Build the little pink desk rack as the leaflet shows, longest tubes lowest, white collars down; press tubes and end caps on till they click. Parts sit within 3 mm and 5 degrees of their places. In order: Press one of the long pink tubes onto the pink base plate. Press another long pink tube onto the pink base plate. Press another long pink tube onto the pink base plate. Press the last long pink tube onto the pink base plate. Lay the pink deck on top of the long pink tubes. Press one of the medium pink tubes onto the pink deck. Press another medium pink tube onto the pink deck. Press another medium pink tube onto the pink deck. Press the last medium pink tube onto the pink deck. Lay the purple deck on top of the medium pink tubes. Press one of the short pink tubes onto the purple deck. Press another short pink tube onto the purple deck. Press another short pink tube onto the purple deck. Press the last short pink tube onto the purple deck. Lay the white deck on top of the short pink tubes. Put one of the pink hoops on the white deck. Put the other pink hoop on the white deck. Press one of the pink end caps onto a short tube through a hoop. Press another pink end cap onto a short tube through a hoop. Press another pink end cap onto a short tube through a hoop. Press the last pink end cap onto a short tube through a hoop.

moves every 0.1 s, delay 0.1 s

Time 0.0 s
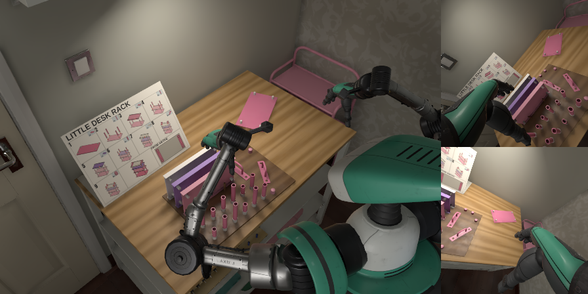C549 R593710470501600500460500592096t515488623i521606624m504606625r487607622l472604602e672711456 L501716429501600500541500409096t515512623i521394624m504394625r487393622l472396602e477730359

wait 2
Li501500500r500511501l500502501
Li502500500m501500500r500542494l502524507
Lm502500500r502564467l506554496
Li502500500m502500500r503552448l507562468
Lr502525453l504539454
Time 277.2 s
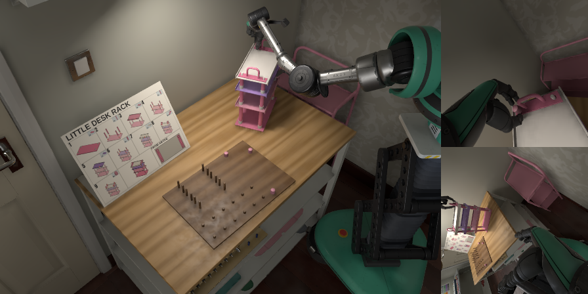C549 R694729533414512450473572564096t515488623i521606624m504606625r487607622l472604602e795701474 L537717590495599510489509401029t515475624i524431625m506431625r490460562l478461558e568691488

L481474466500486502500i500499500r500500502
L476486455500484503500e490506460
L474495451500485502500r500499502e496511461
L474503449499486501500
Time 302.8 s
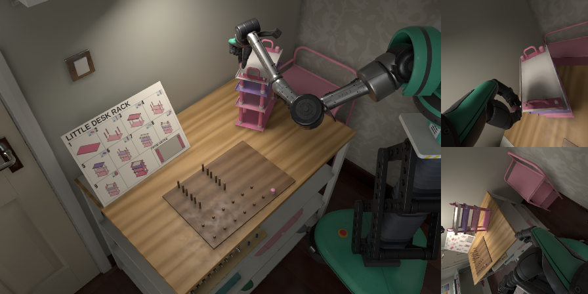C549 R694729533414512450473572564096t515488623i521606624m504606625r487607622l472604602e795701474 L520708540497600500502500400009t515465624i524444625m507439625r490458556l478459551e562689450

L501513510506514496500
L501518504503509498500
L501515501
L501510500
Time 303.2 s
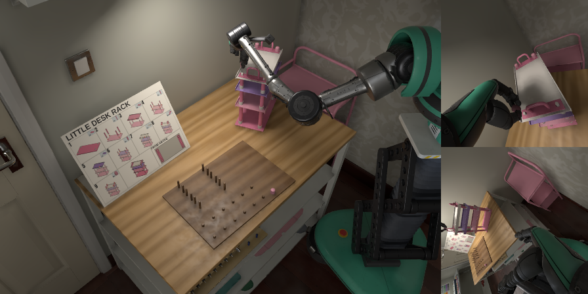C549 R694729533414513450473572564096t515488623i521606624m504606625r487607622l472604602e795701474 L521713543500600506489506401009t515465624i524444625m507439625r490458556l478459551e563691452

L500505500
hold
hold
L500500500
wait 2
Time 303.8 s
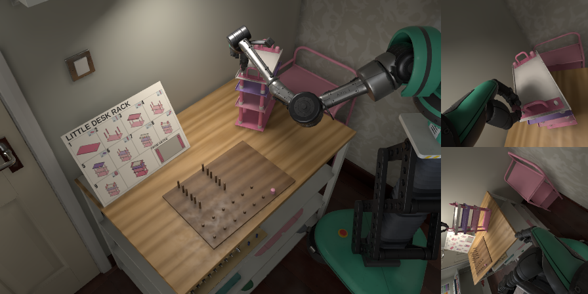C549 R694729533414513450473572564096t515488623i521606624m504606625r487607622l472604602e795701474 L521715543500600506489506401009t515465624i524444625m507439625r490458556l478459551e563691452

L500503499502500500500
L499506499503500500500
L499508498504500500500
L499508499504500500500e504505495
L500507499
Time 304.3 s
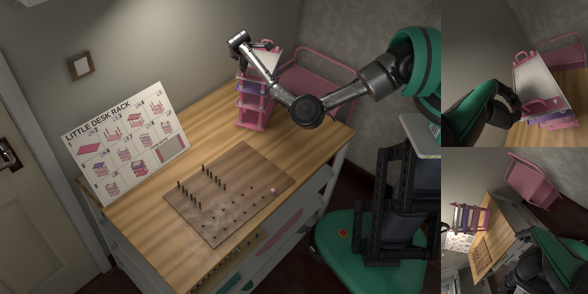C549 R694729533414513450473572564096t515488623i521606624m504606625r487607622l472604602e795701474 L520717543500600510489510401009t515465624i524444625m507439625r490458556l478459551e565694451

L500506500
L500506500
L500507500
L500505500
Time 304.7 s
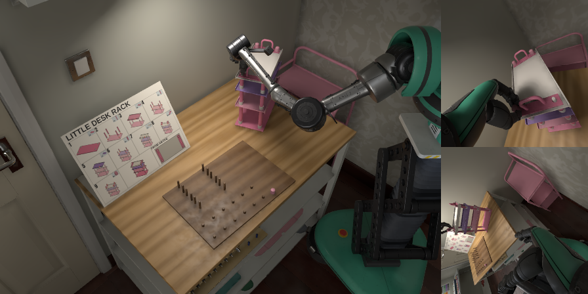C549 R694729533414512450473572564096t515488623i521606624m504606625r487607622l472604602e795701474 L520720542500599511489511401009t515465624i524444625m507439625r490458556l478459551e565695450

hold
L500500500
hold
Lt501485495i498508497m499508496r500499500
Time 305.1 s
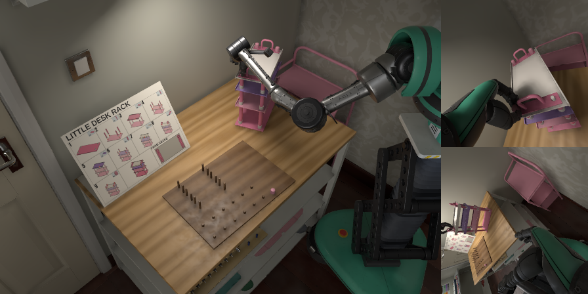C549 R694729533414512450473572564096t515488623i521606624m504606625r487607622l472604602e795701474 L520721542500599511489511401009t515465624i524444625m507439625r490458556l478459551e566695450

L500504500t502476491i497512495m499512494
L500508500t503475490m499513494
L500510500i498512495
L500512500t502476490r500500499
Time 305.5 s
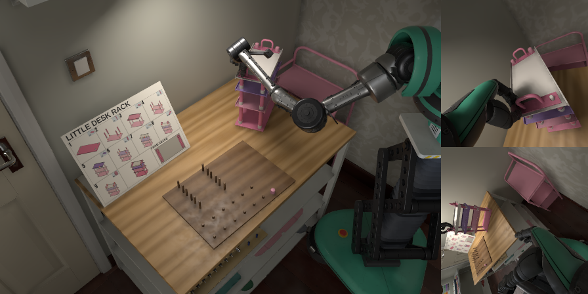C549 R694729533414512450473572564096t515488623i521606624m504606625r487607622l472604602e795701474 L520722542500599512489512401006t516464623i523446624m506440624r490457557l478459551e566695450

Li498510496
hold
L499503501i498508497m500514494
L499495501
